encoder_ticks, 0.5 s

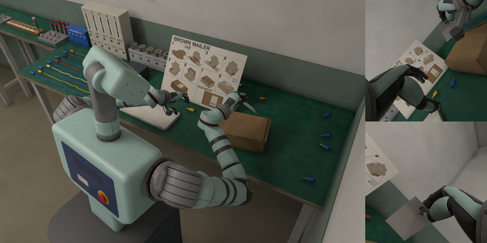R joints 46 24 -41 105 -15 -88 93, 614 -114 209, 81 -18 -56, 55 -10 83, 0, tips 13 37 103, 18 44 104, 3 43 105. L joints 47 41 -42 132 54 -118 102, 475 104 160, 28 -2 -96, -96 7 -28, 59, tips 13 -4 105, 18 -75 105, 4 -75 105. Torso joints 237. Base. Camera -264 -565 1037, 53 48 -70, 63 -77 -5
2567,2322,1578,3242,1882,1044,3110,0,13,37,103,18,44,104,3,43,105,2586,2512,1576,3549,2662,711,3209,59,13,-4,105,18,-75,105,4,-75,105,237,0,0,2048

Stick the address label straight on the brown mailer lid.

2566,2325,1579,3244,1882,1045,3111,0,17,65,86,16,20,89,5,29,97,2588,2509,1574,3547,2662,707,3211,58,13,-3,105,18,-76,105,4,-75,106,237,0,-1,2046
